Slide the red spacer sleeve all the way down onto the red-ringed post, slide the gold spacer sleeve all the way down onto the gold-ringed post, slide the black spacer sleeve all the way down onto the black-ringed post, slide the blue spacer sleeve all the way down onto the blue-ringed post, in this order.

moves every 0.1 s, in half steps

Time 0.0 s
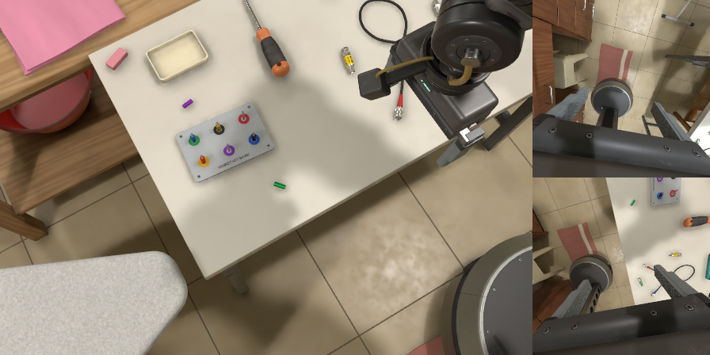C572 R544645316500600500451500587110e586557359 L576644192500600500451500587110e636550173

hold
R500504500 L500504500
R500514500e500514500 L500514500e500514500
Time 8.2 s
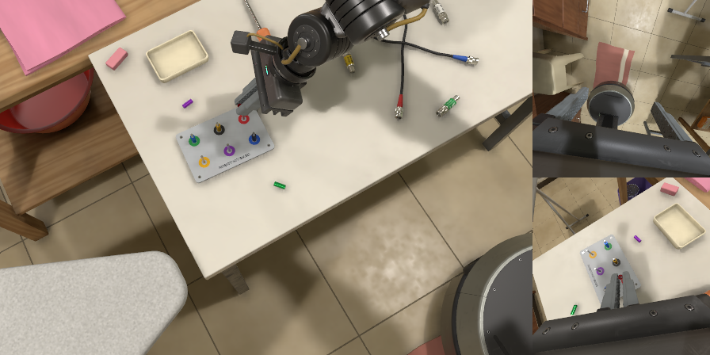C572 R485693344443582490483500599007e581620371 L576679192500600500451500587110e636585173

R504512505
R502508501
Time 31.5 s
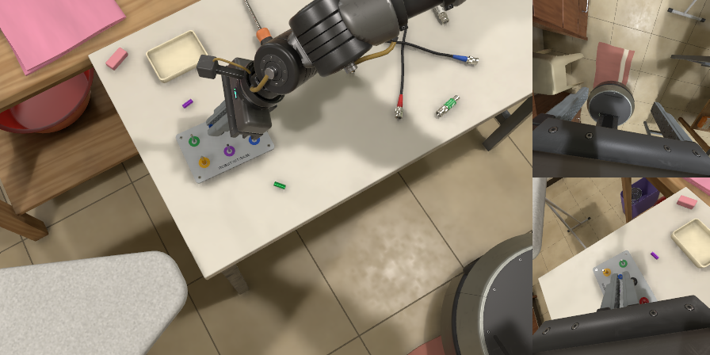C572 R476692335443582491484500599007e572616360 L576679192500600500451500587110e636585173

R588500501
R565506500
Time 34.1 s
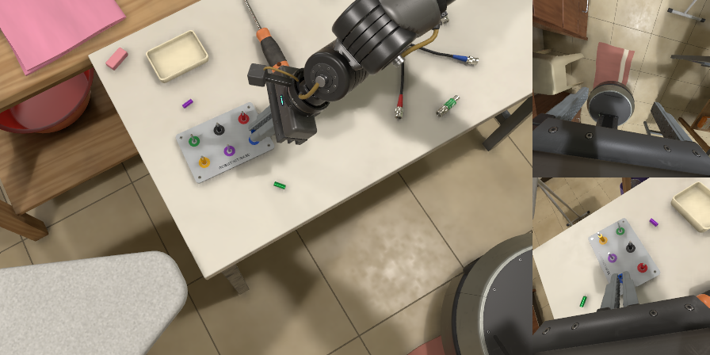C572 R491700335443582491484500599007e580623371 L576679192500600500451500587110e636585173

R500522500
R500516500
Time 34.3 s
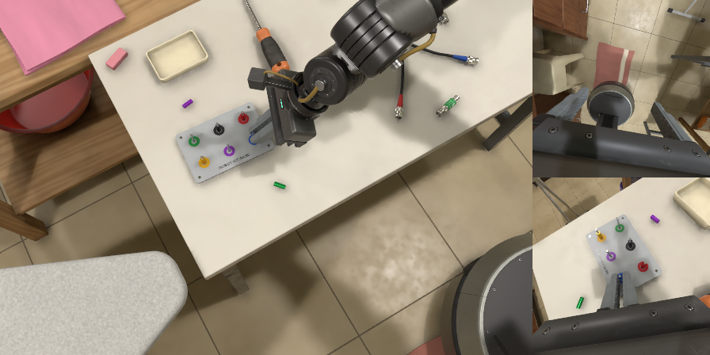C572 R490702335443582491484500599007e580623371 L576679192500600500451500587110e636585173

hold
hold
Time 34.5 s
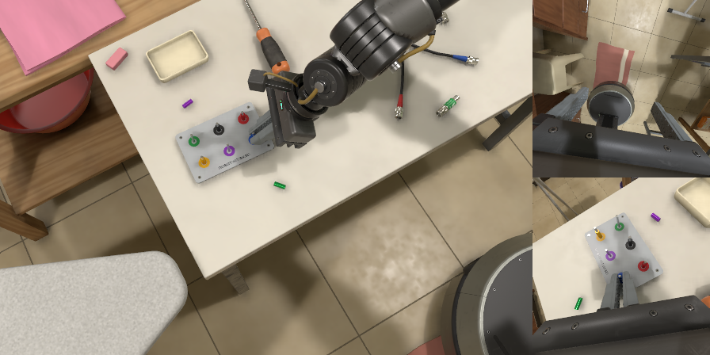C572 R490703335443582491484500599007e580624371 L576679192500600500451500587110e636585173

hold
R503500499500500500515
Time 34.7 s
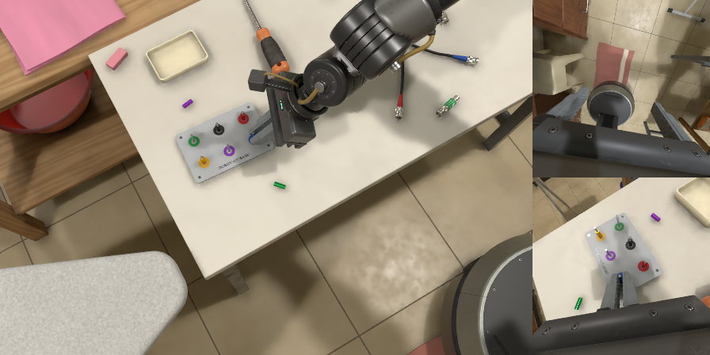C572 R490703335443582491484500599007e580624371 L576679192500600500451500587110e636585173

hold
hold
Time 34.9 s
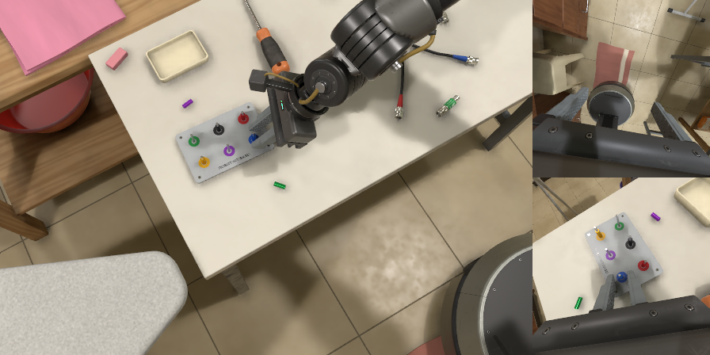C572 R491703335443582491484500599022e580624371 L576679192500600500451500587110e636585173

R500500500
R500494500
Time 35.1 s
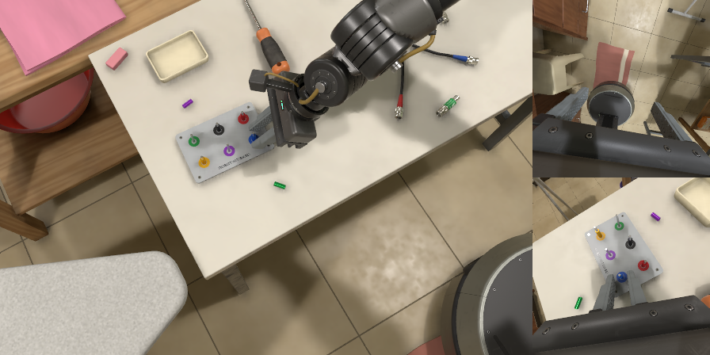C572 R491703335443582491484500599022e580624371 L576679192500600500451500587110e636585173

R500480500
R500466500
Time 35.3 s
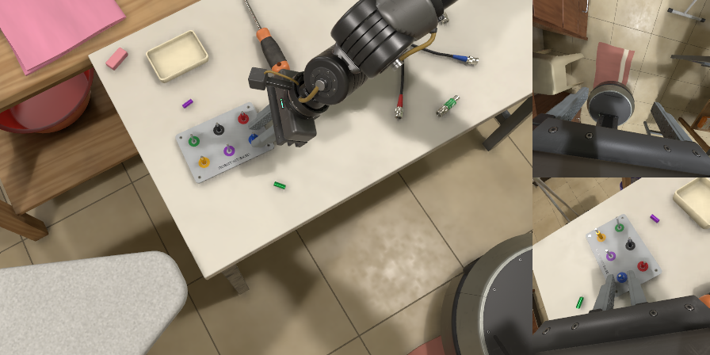C572 R491702335443582491484500599022e580623371 L576679192500600500451500587110e636585173

R501456498
R509448501500500500511
